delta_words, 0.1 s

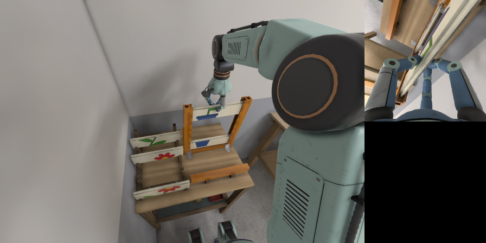R 157 397 479, 6 100 1, -21 1 98, 8, tips 0 -17 145, 5 9 141, -5 9 142. Base. Head -12 46. Camera 739, 0 72 70, 100 0 0

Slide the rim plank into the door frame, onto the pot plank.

R down 50 tipaway 0 open 26t500535475i471477467m531477466 B500500500 E499500
